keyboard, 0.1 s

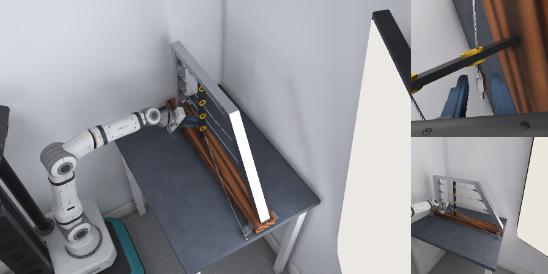R -43 1213 1084, 81 50 32, -52 85 -2, 26. Base. Camera 1322, 0 77 64, 100 1 0

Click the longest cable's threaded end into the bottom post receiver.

> d4 f2 w1
